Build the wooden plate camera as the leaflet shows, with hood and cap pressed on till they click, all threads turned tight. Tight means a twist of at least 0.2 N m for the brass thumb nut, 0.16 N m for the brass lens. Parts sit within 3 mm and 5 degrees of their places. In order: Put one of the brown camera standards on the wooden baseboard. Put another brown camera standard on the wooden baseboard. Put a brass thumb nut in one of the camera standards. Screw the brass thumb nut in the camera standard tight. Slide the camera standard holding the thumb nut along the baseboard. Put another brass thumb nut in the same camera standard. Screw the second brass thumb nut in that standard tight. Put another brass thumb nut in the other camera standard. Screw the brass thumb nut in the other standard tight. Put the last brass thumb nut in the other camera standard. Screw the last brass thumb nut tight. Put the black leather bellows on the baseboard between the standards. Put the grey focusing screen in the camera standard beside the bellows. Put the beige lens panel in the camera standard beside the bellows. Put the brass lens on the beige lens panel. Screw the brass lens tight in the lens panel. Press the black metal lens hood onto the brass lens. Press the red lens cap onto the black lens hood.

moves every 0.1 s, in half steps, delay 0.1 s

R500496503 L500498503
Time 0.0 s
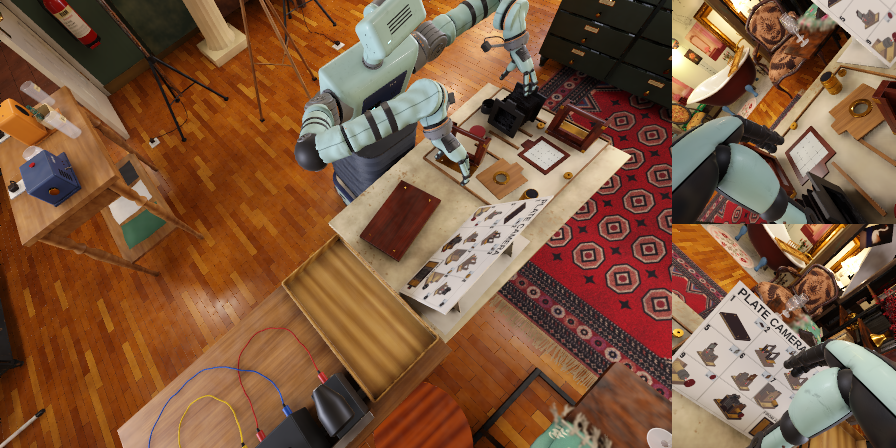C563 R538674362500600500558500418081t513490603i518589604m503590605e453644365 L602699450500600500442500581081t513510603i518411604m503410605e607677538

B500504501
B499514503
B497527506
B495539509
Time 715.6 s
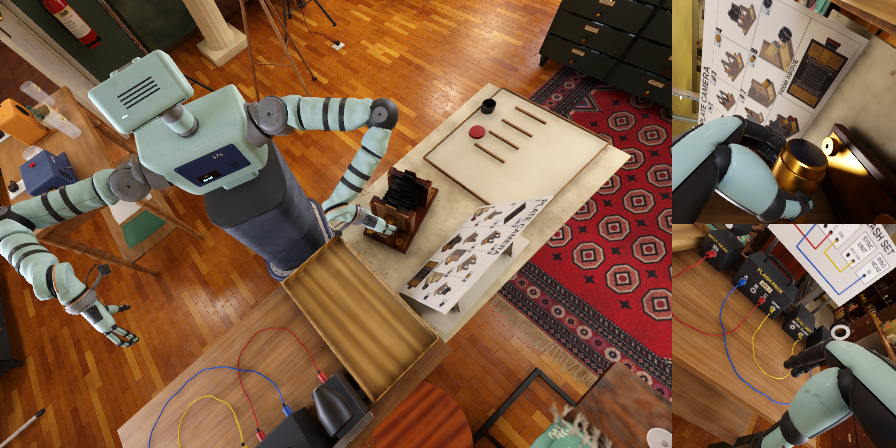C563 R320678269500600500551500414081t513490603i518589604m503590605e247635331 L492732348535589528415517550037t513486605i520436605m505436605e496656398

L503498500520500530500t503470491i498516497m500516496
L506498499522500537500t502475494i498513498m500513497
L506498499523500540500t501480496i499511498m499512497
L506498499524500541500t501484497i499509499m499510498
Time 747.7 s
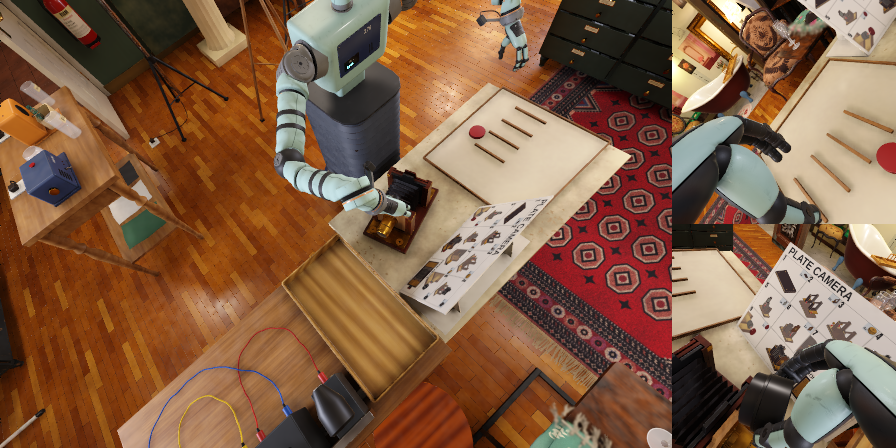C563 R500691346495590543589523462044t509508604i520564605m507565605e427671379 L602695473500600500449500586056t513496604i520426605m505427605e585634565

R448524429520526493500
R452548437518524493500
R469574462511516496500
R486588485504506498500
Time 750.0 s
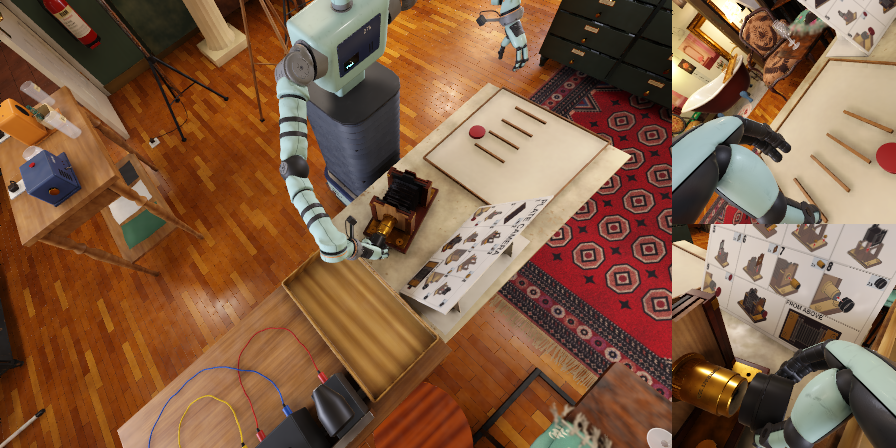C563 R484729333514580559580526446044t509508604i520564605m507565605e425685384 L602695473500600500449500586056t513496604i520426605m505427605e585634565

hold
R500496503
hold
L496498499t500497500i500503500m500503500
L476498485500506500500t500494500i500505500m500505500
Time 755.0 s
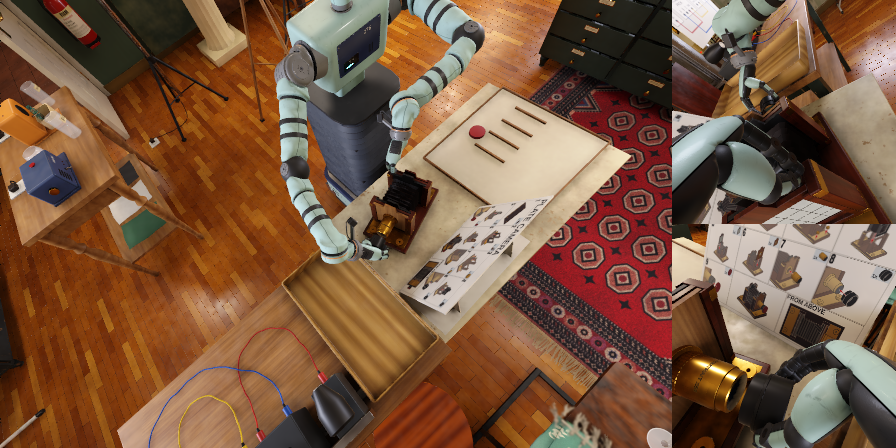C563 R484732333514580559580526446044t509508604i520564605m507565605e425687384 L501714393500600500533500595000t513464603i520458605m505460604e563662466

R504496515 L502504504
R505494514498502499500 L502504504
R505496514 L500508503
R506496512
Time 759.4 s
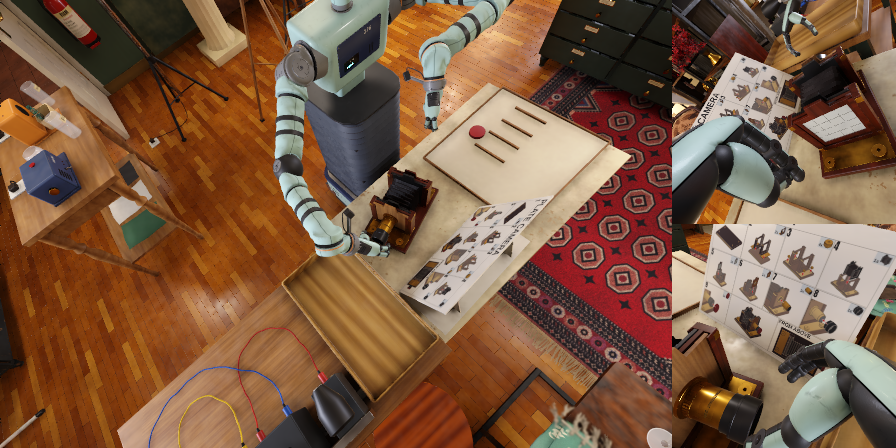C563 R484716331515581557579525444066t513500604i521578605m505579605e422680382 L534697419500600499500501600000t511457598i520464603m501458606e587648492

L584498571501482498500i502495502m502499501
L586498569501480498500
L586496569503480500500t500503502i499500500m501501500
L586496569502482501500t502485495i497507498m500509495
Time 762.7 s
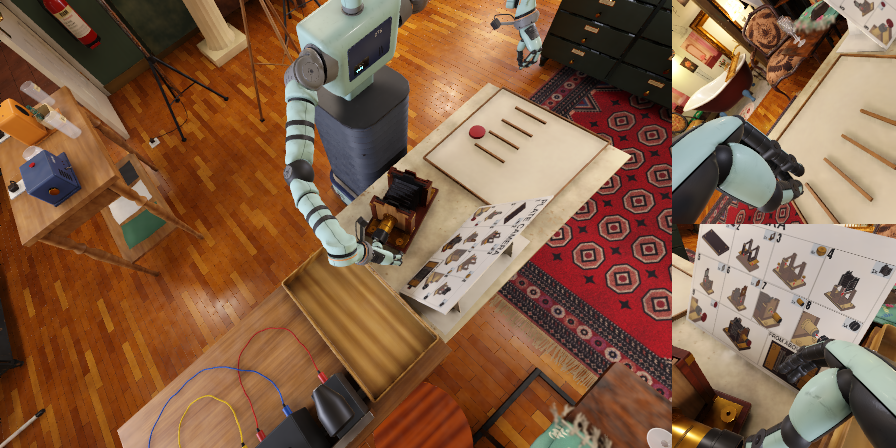C563 R495716322515581557579525444066t513500604i521578605m505579605e433680373 L614697466500600500448500585000t511470603i520460605m505459606e594634558

Lt505470482i496513492m498514489
L482486517t505479489i498509495m498510493
R495496504500502500500 Lt504488493i500503498m498507495
Lt503496497i501500500m498503498
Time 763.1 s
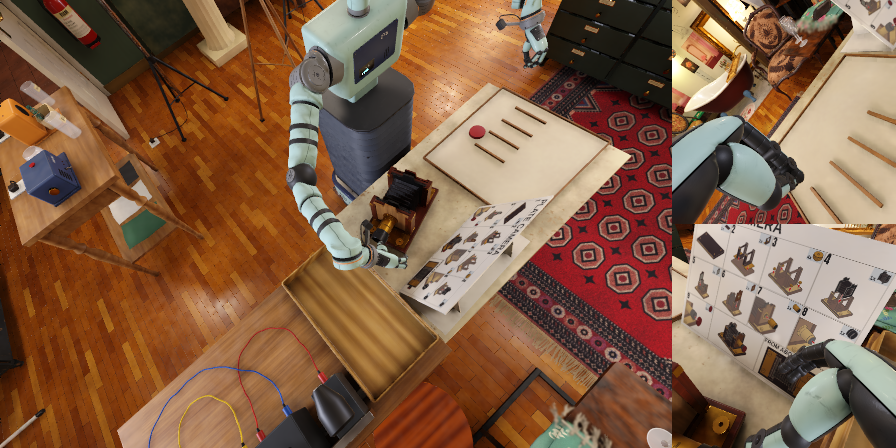C563 R495714322515581556579524444066t513500604i521578605m505579605e433680372 L614695466501600499448501585000t511463601i518465603m505461604e595633558

Lt501503500i502497501m498499500
Lt500506501i501495502m498497502
hold
Lt501504501m500499501
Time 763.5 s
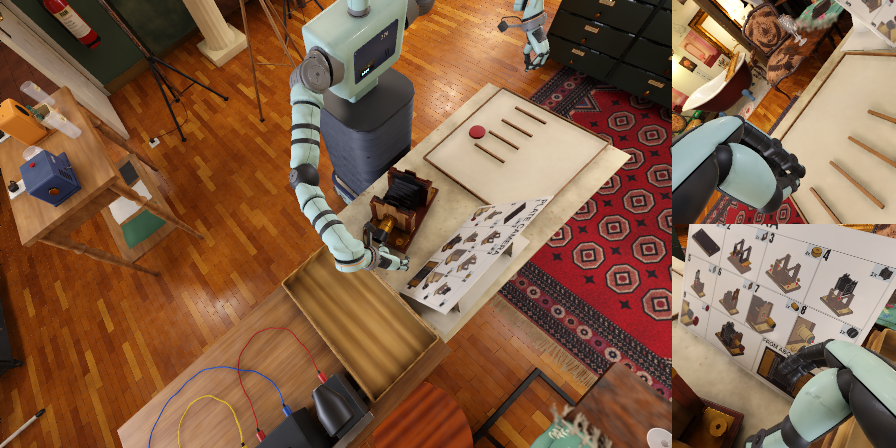C563 R497716320515581557578526443066t513500604i521578605m505579605e435680371 L616697465500600500448500585000t512466601i521461604m504459605e596633557

R496496505 Lt502486495i497507497m499508495
Lt505471485i495515492m498515489
Rt500499500i498502500m500494499 Lt505468480i494517490m500517488
R500496500t500496500i496506500m499480492 Lt505475483m499512492
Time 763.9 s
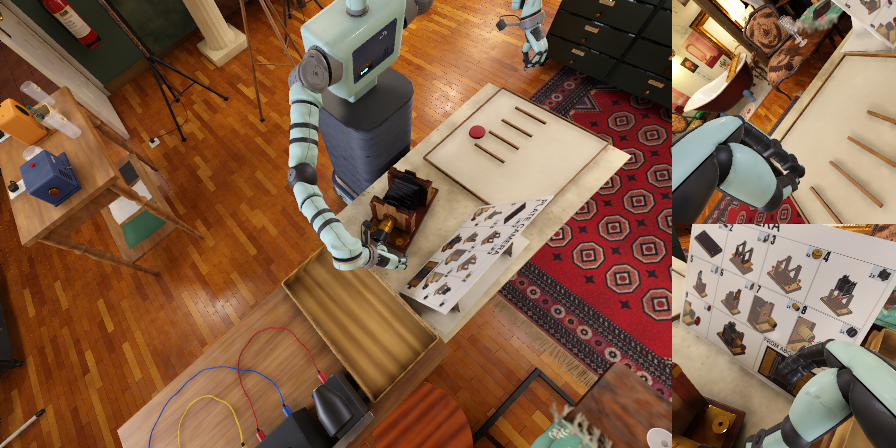C563 R496716321515581557578525443066t513500604i521578605m505579605e434680372 L615696465501600500448500585000t513461599i520461604m503464602e596633557

Rt500492499i494509499m499464475 Lm498511492
Rt500491499i494508499m500466464 Lt504477483
Rm501480470 Lt504478482i497516491m497509493
Li497515492m498505497
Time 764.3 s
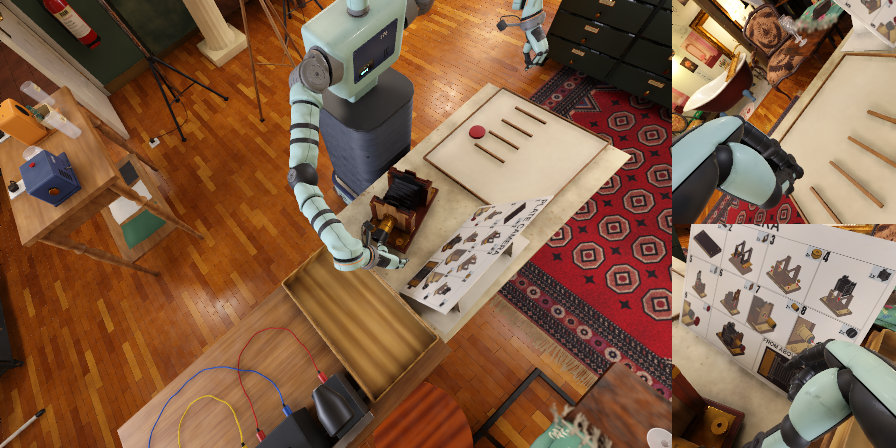C563 R496715321515581557578525443060t512492604i515587604m504543582e434680372 L615697465501600500448500585000t512459598i519461604m504469598e596633557

Rm500498494 Lt504480483
Rm500499495 Lt504480483i498515493m497504499
R501494506499498502500t500506501i500497501m500500496 Lt503482485i499512494m497502500
R508484519492492504500i500496501 Lt502488490i501508497m499500503
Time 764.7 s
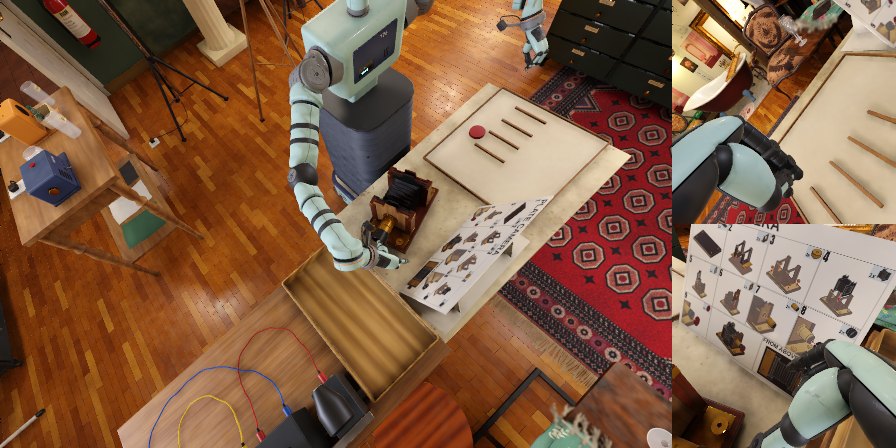C563 R496716321515581557578525443061t512490603i513589604m505536565e434680372 L615697465500600500448500585000t512460597i518461604m503470598e596633557

R519474532485486506500t500505501i500496501 Lt501494494i503504499m498494506
R526464545480480510500i500497501 Lt500500497i504499500m498490508
R532460554477476510500i500498500 Lt497508501i502494502m498487509
R537462560476474509500i500498500 Lt497512502i503493502m495485510
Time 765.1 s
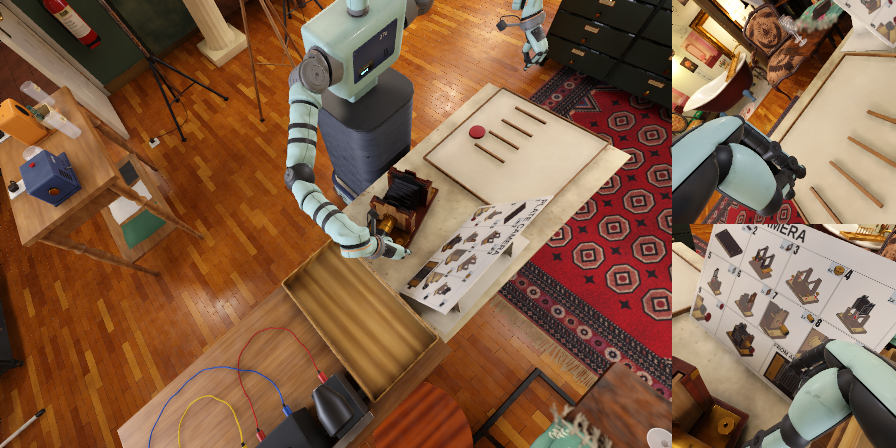C563 R500711327506587549582524449053t513495604i513585605m505537562e431679372 L615697465501600500448500585000t514461596i521462604m506473597e596633557

R541464566476474509500 Li502494502
R547470578474472508500 Lt497508502i501497501
R551478586475472506500 Lt501487496i497506497m500506496
R556486592476474505500 Lt504472487i494516493m499514489
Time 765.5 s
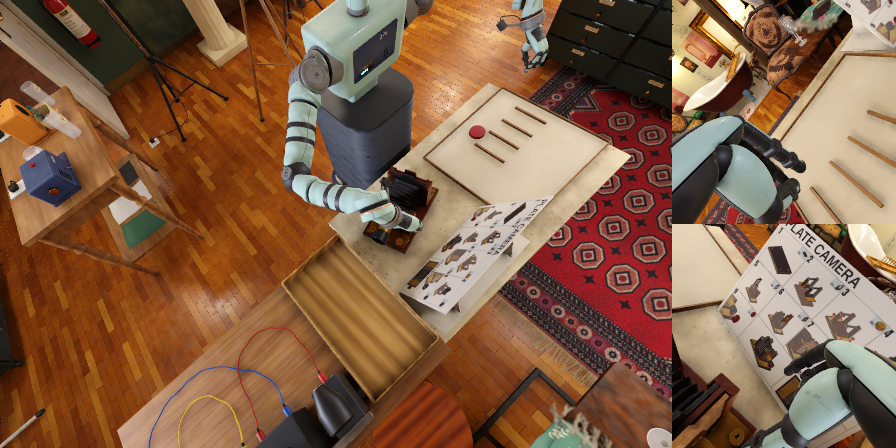C563 R509704341491595530590521461052t513496605i513582605m505537562e430678371 L615697465500600500448500585002t511472598i523456606m501459607e596633557

R560490597476476505500e536512499 Lt506467483i493518491m499517487
R558494599478476503500 Lt504480489i497513493m498511491
R558496599477476500500 Lt502488494i500513495m496507496
R557498598477476500500 Lt497513505i505497501m498492505
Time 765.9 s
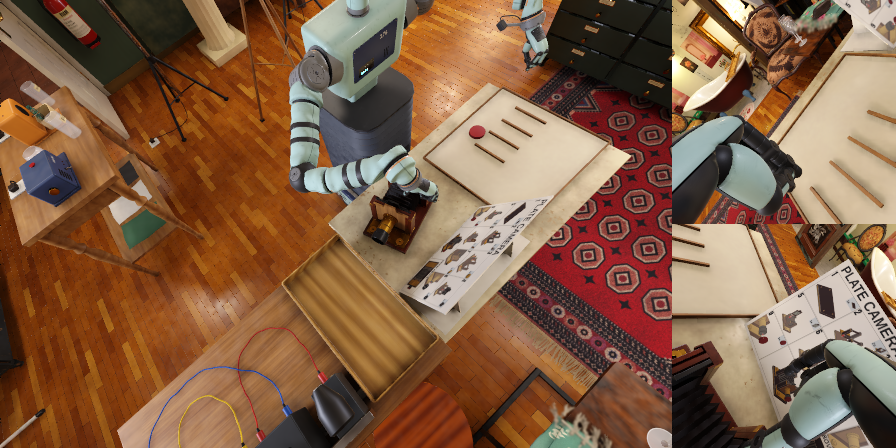C563 R521703361484598509595518475052t513496605i513583605m505537562e437679371 L615697465500600500448500585000t514460596i518458606m505465602e596633557

R557496598477478500500e568512503
R557496598477478498500 Lt496512504
R557496598477476498500 Lt497508503i502500500
R557498598477476498500 Lt500504502i500501500m500499500
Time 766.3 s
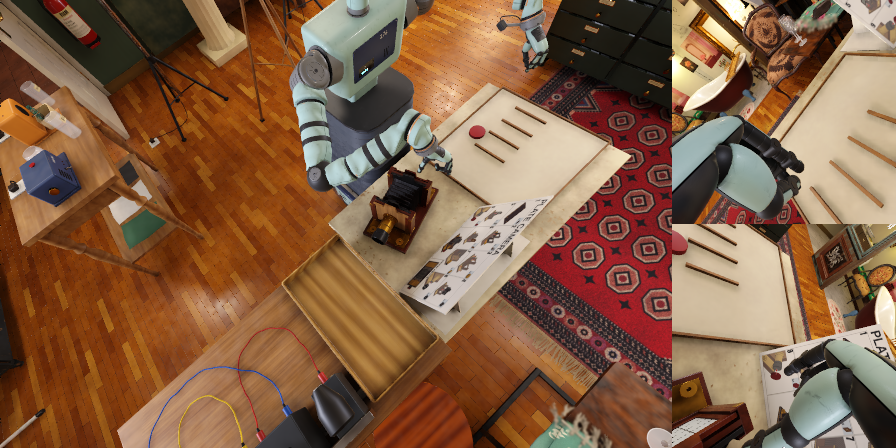C563 R534703382484598488598515489052t513496605i513583605m505537562e451681372 L616697465500600500448500585001t511470600i522455606m504458607e596633557

R557498598478478496500e588508523 Li499501500m501500499
R555496596478478493500e587510530 Lt501505502i499502500m501501499
R554498595478476493500e585506536 Lt502487496i496510496m500509494
R552498597478476493500e586504542 Lt504472487i494517492m499515489
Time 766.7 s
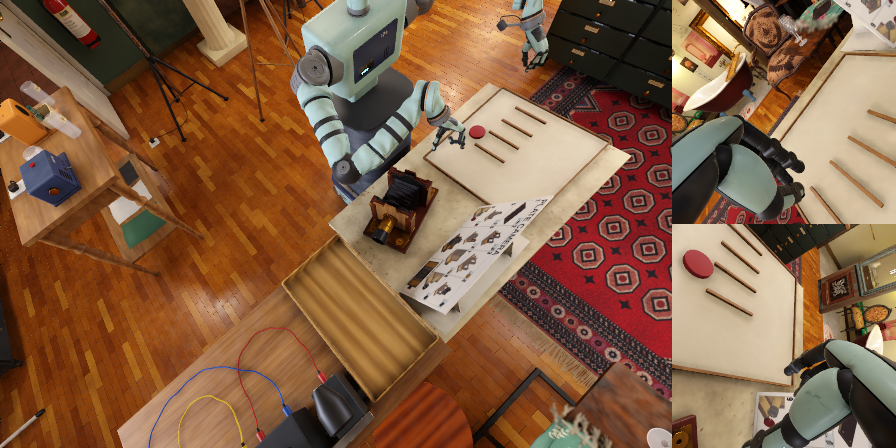C563 R547703403490594468599511504052t513496605i513583605m505537562e470682377 L616697465500600500448500585005t511475602i522456606m504458606e596633557

R552498597479478492500e583504550 Lt506464480i494518490m499518487
R552498597479476492500 Lt505475486i496512493m499511492
R554500595477476490500 Lt503483491i498508495m498507495
R552512594477476488500 Lt501490495i499505498m499504498
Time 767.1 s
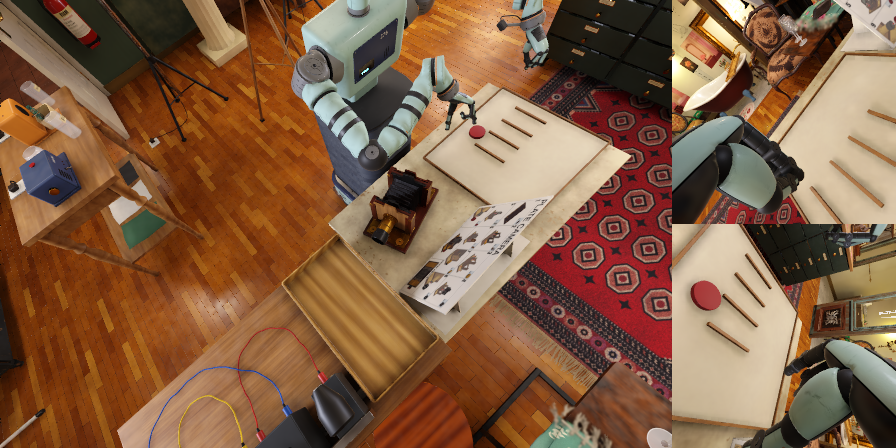C563 R560703424502587452598509520052t513496605i513583605m505537562e488682387 L616697465500600500448500585000t512464600i518463604m505464602e596633557

R548528589478474486500 Lt500497498i501501499m498500500
R543548580478474486500 Lt499505501i502498501m498497503
R536568569478474486500 Lt498508502i501496501m499495503
R530584557481474486500
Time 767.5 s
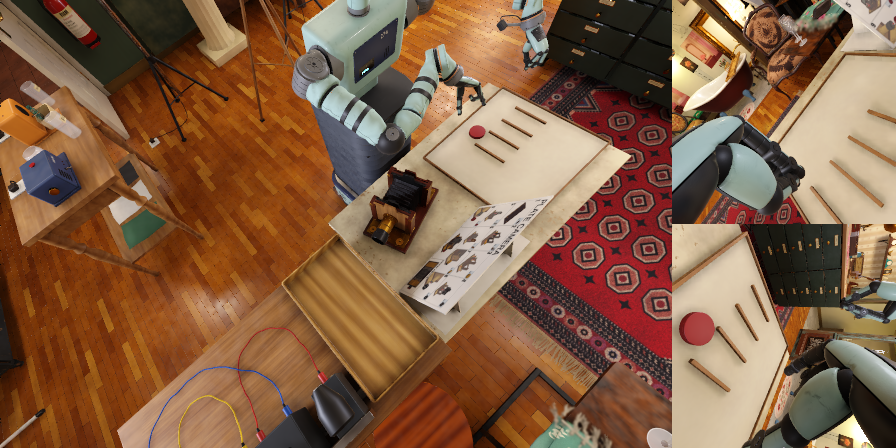C563 R571709443520576438593505536051t513496605i513583605m505537562e500683401 L616697466500600500448500585000t512466600i520462604m504463603e596633557

R524594548482476484500e512518531 Lt500504502i501497501
R520594543484476485500e510516533 Lt502485495i498506498m499507496
R518588536485478486500 Lt505470485i496513493m498515490
R514572528488482489500e498530533 Lt506467480i495516490m499516488
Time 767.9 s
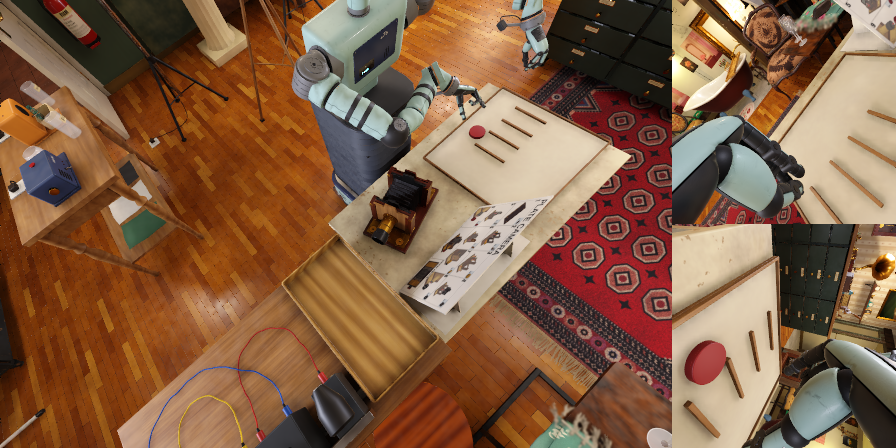C563 R578729455539563433586502552051t513496605i513583605m505537562e503688410 L616697465500600500448500585000t512470602i520461604m503460605e596633557

R507552520493486492500e492532524 Lt505476485i496513492m500511491
R503526510496492495500e493520512 Lt503485491i498509495m498508494
Lt501492495i500506498m499504498
Lt500499498i501502499m498501500
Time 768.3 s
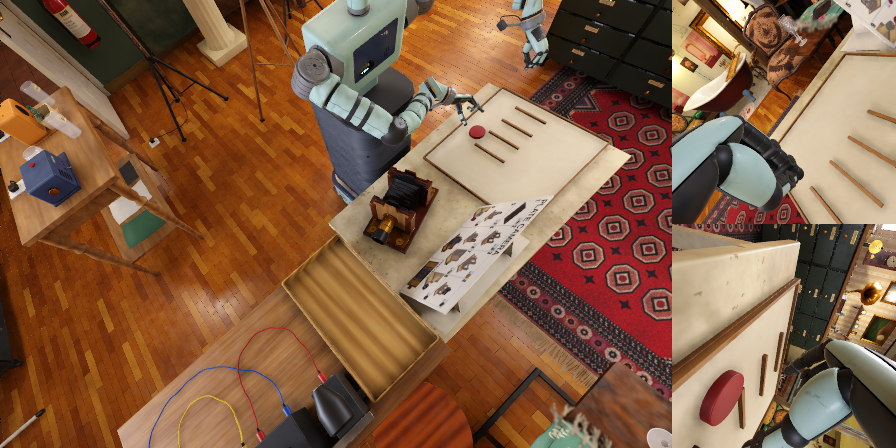C563 R581740460549556433580501560051t513496605i513583605m505537562e503694415 L616697466500600500448500585000t513462599i518462604m505464602e596633557

Lt498506501i502498501m498497503
Lt498509502i500495501m499495503
Lt498508502
R497498498 L497496500i501497501
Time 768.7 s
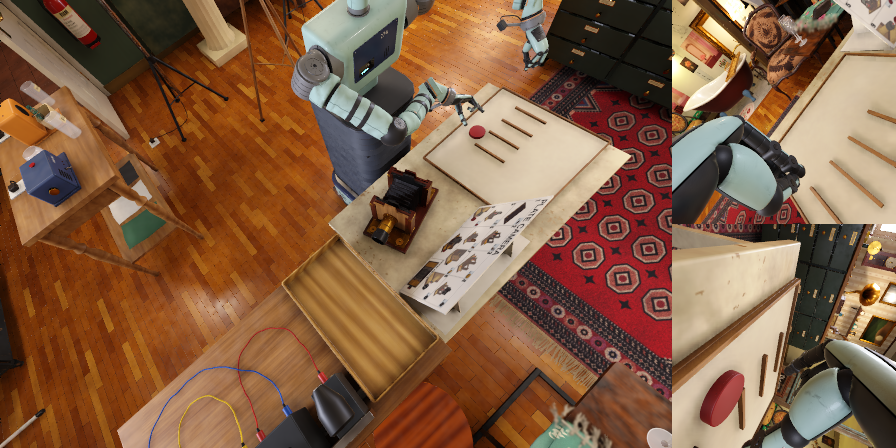C563 R581740460550556434580500560051t513496605i513583605m505537562e502694415 L616697465500600500448500585000t512467600i521460605m504461605e596633557

R498498496 Lt501486495i498506498m499507496
R497498498 Lt504471486i496513493m498515490
Lt506467481i494516490m499516488
Lt504477486i496512492m500512491
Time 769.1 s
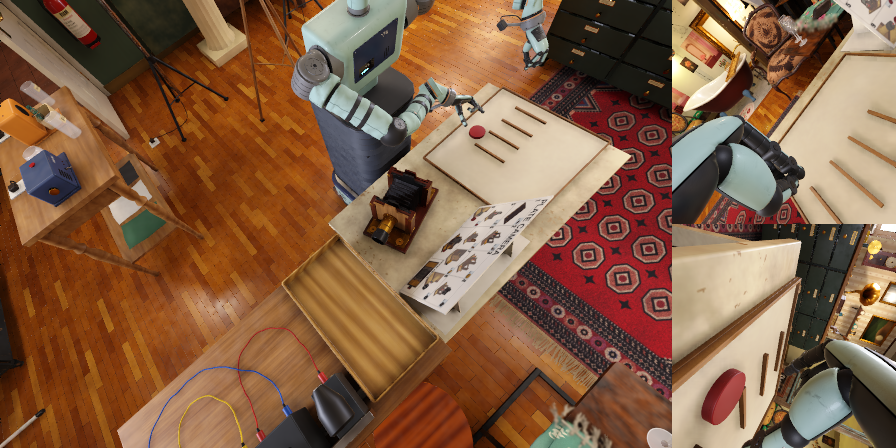C563 R581741459550556434580500560051t513496605i513583605m505537562e502694415 L616697465500600500448500585000t511464599i519463604m503463603e596633557

Lt502485491i499509495m498509493
R498510499 Lt500492495i500505498m499505497
R501532496e486528512 Lt499500499i502502500m498501500
R506544489503502500500e477542518 Lt498506501i504499501m498497502
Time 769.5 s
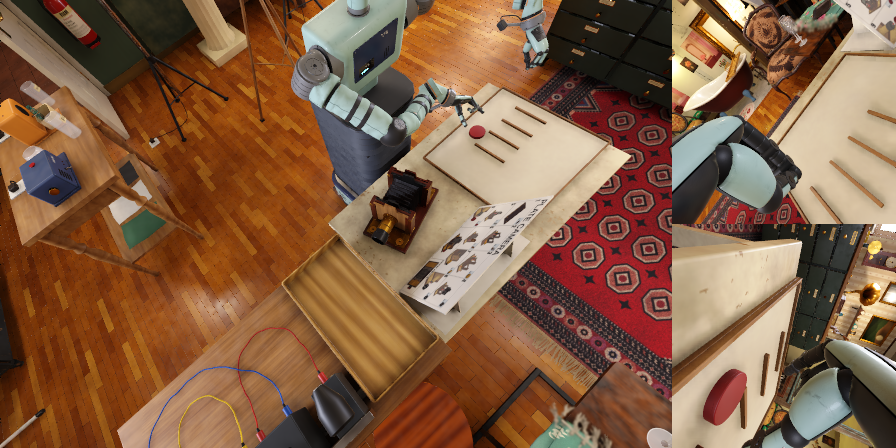C563 R581742459550556433580500560051t513496605i513583605m505537562e502694415 L616697465500600500448500585000t513463599i517460604m505463602e596633557

R509546482e474540518 Lt497510502i501496501m499495503
R511538478e479532514
R511526478e490518510 Li500498501
R509514484 Lt501487495i498506497m499507495
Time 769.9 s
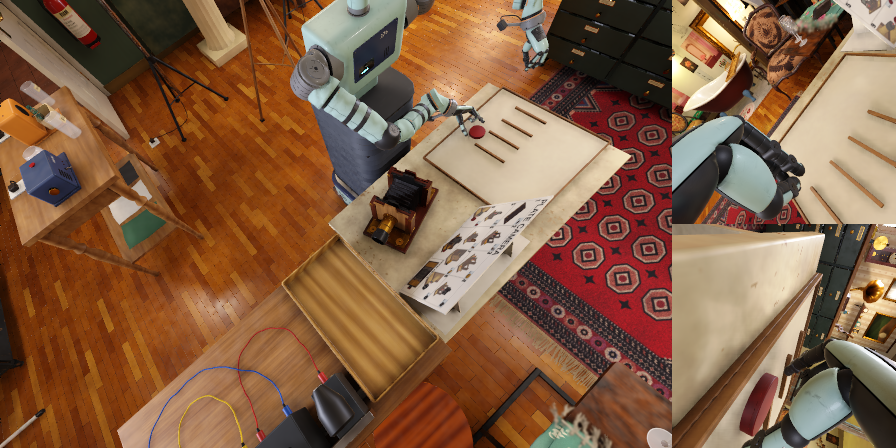C563 R584752456549556434581500559051t513496605i513583605m505537562e497703419 L616697465500600500448500585000t511471600i520460605m504459605e596633557

Lt504471486i495514492m498515489
R498496499 Lt506467481i494517490m499517487
Lt504478488i496511494m500512492
Lt502486492i498508496m498509494
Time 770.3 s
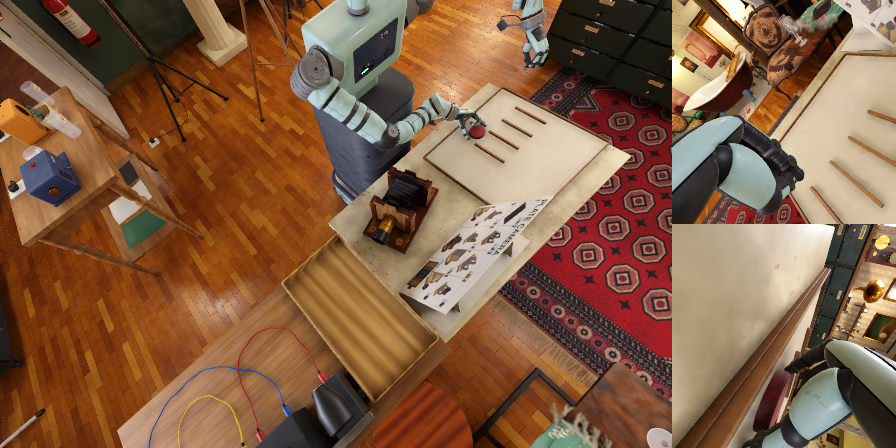C563 R585754454549556434580500559051t513496605i513583605m505537562e496703419 L616697465500600500448500585000t512462598i519463603m504462603e596633557

Lt500493496i499505498m499506497
Rt500503500i500496500 Lt499500499i501502500m498502500
Rt500505500i500494500 Lt498506501i503498501m498497502
Lt497510502i502496501m499495503
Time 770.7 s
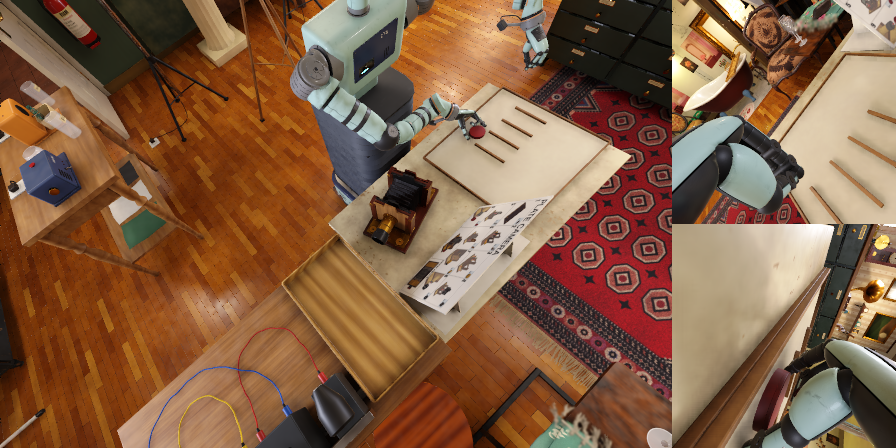C563 R585754454549556434580499559051t513496605i513582605m505537562e496703419 L616697465500600500448500585000t513463599i519461604m506463603e596633557

Rt500504500i500495500 Li501496501
Rt500504500i500494500 Li500498501m500498502
Rt500504500i500494500 Lt501487495i497507497m499508495
Rt500504500i500494500 Lt504471486i494516492m499515489
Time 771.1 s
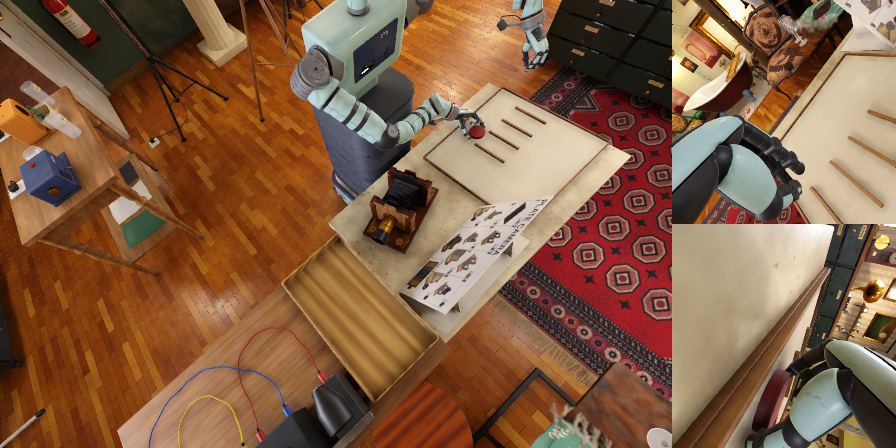C563 R585754454549556434580499559041t513502605i513574605m505537562e496703419 L616697465500600500448500585002t510472601i521457606m504458606e596633557

Rt500501500i500499500 Lt506467482i494518490m500516488
Rt500509500i500489499m500500499 Lt504478488i496512494m500512492
Rt501520499i501479498m500500497 Lt502487493i498509496m499509494
Rt502528497i503472495 Lt500494496i499506498m499506497
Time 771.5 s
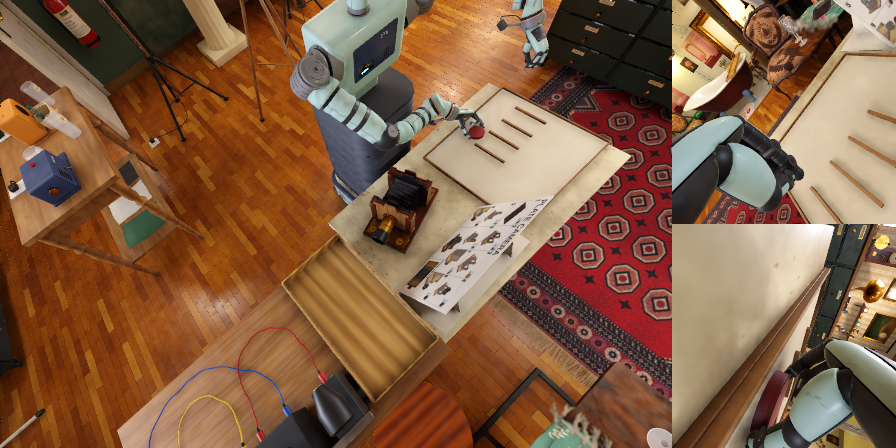C563 R585754454549556434580500559038t513504605i513571605m505537562e496703419 L616697465500600500448500585000t513460598i519462604m505463603e596633557

Ri503474495m500500497 Lt499501499i501503499m499502499
Rt502530495i503473493m500500497 Lt498507501i503500500m499497502
Lt497511502i502496501m499495503
Rm500500497 Lt497510502
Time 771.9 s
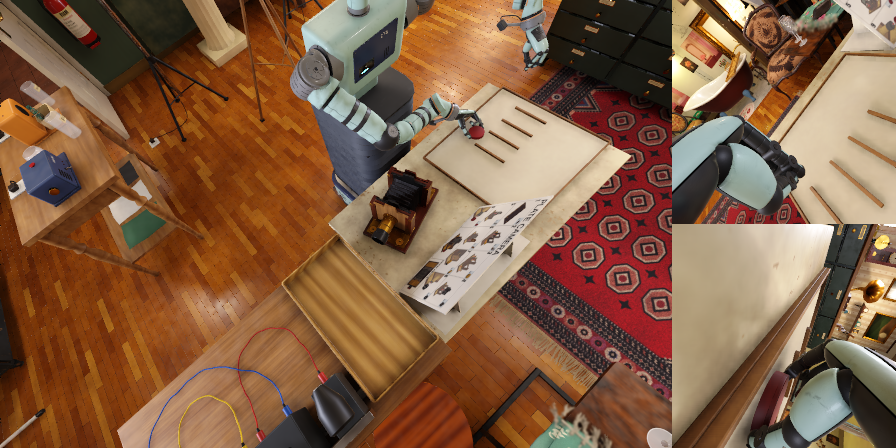C563 R585754454549556434580499559036t512504605i514569605m505537559e496703419 L616697465500600500448500585000t513463598i520461605m505464603e596633557

Rt504529496i501473494
Lt500494499i500501500m499503498
Lt503477491i497509496m499511492
Rt502529496i503473494 Lt506466481i494515491m498517487
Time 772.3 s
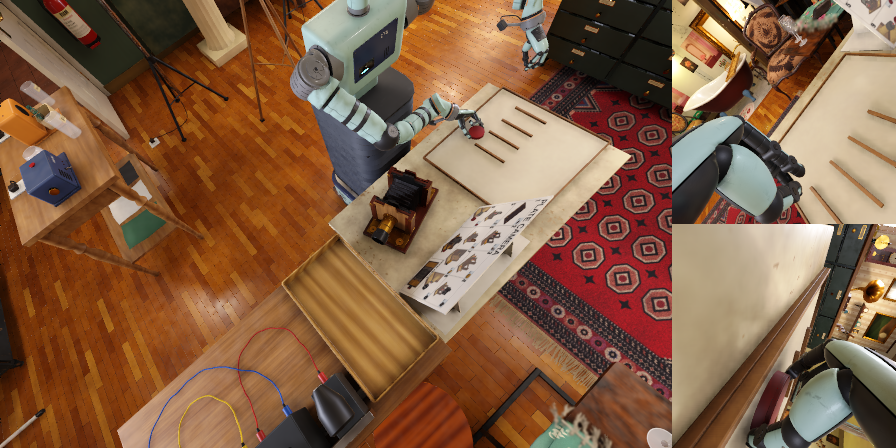C563 R585754454549556434580499559036t513505605i513569605m505537556e496703419 L616697465500600500448500585001t510473600i521460605m504459606e596633557

Lt505472483i494512493
Rt501529496 Lt503480489i497507496m498511493
Lt501487493i499504499m498508496
Lt500494496i501502499m498504498
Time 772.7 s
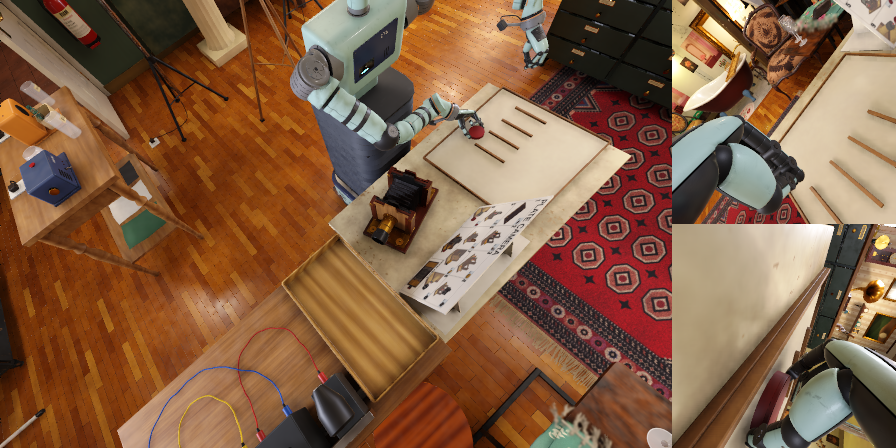C563 R585754454549556434580500559036t514505605i512569605m505537555e496703419 L616697465500600500448500585000t512464599i518464603m505462603e596633557

Lt499501499i503499500m498500500
Lt498509502i502494502m499497502
hold
Li500496501
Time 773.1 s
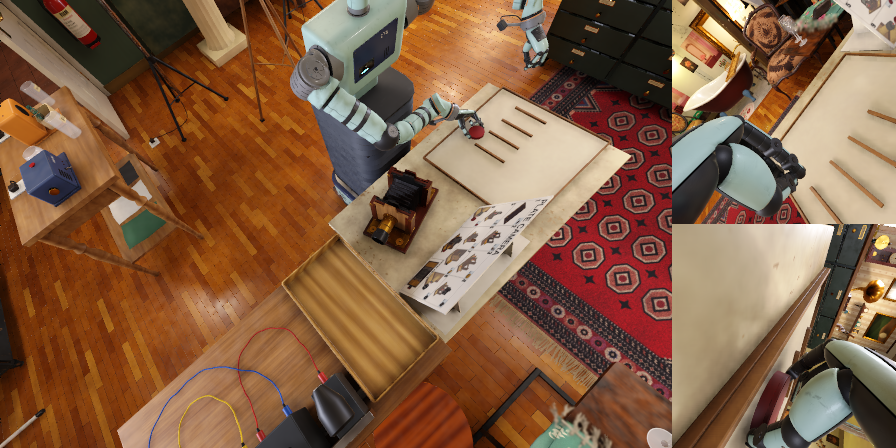C563 R585754454549556434580500559036t514505605i512569605m505537555e496703419 L616697465500600500448500585000t512465599i521462604m503462604e596633557

Lt501487496i497507498m500507496
R497494500 Lt504472486i494515493m499514490
R497478500 Lt506467481i493518490m499516487
R497464500 Lt504477487i496512493m499513491
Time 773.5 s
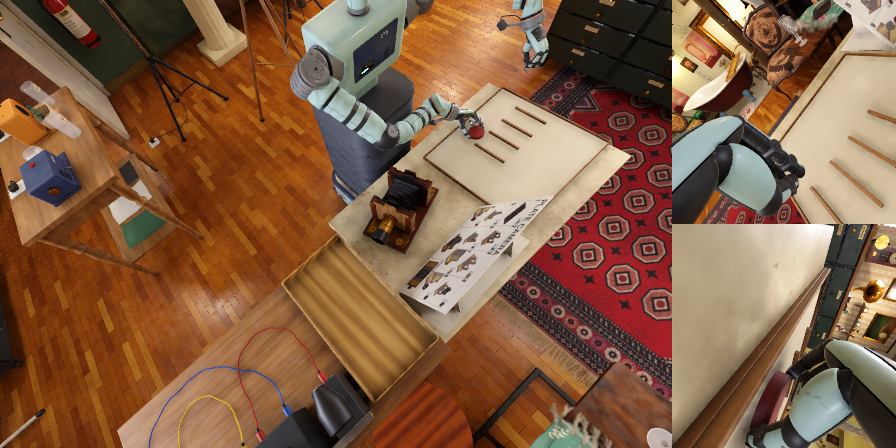C563 R585754454549556434580500559036t514505605i512569605m505537555e496703419 L616697465500600500448500585000t511466600i520461605m503462604e596633557

R497464500 Lt502485492i498508496m498509494
R498470499 Lt500492495i500504498m499506497
R497482500 Lt499499498i502501500m498502500
R497490500498500499500 Lt498506500i503498501m498498502
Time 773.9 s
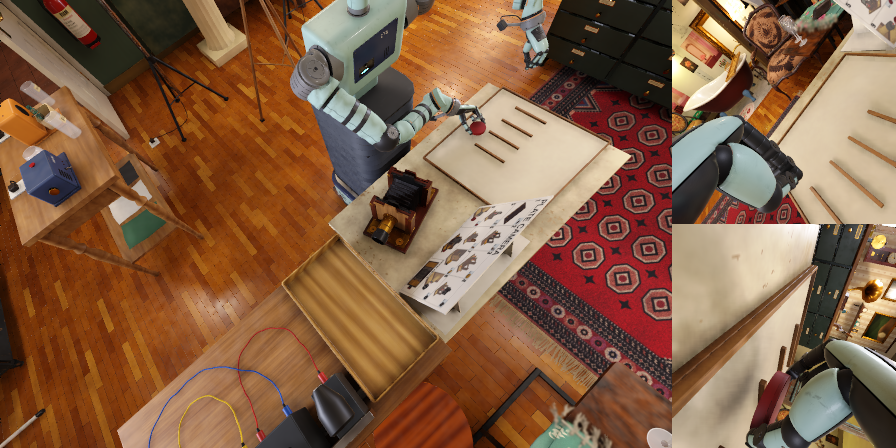C563 R585747454549557434580500559036t514505605i512569605m505537555e496702416 L616697465500600500448500585000t512464600i518461604m506462603e596633557

Lt498510502i502495502m499496503
Lt498509502
Li500498501m500497501
Lt501486495i497508497m499507495
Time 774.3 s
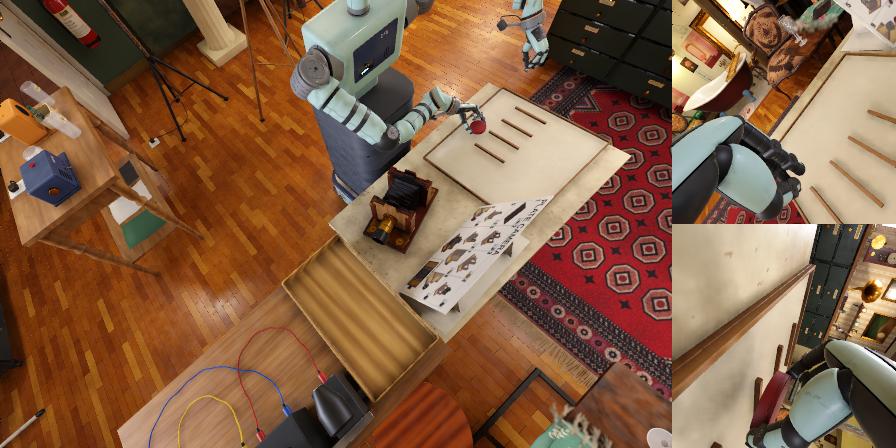C563 R585746454549556434580500559036t514505605i512569605m505537555e496702416 L616697465500600500448500585000t511471600i522458606m504459606e596633557

R504480495 Lt504471486i494516492m498515489
R510454487 Lt506467481i493518490m499516488
R514428481e516466475 Lt504478487i496512493m500512492
R518410476e520456470 Lt502486492i498508495m498509494
